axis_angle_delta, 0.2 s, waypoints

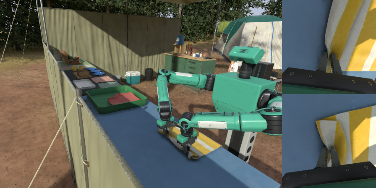R 601 -133 24, -17 1 -99, -99 0 17, 11. L 604 62 23, -17 1 -99, -99 1 17, 12. Base. Camera 1278 626 670, -49 -80 -34, -86 51 3

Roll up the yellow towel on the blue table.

right position: -0.3 0.0 0.0; rotation: -0.23 0.84 0.49 0.1; gripper: 0.7
left position: -0.3 0.1 -0.2; gripper: 0.7
base: 0.0 0.0 0.0
